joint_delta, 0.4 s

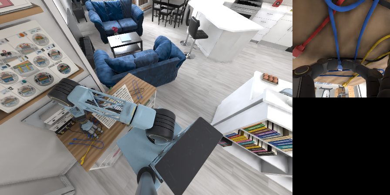R joints -34 74 -1 85 -136 -37 -47, 558 453 830, -31 27 -91, -74 -67 6, 7, tips 0 -20 159, 30 124 158, 0 10 159, -30 103 172. Torso joints 760. Base. Camera -7 158 1898, 41 -35 -84, -65 -76 0

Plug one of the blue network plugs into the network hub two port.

R503496504506503504494493t500520488i500493506m500474482r500492504 B500500500
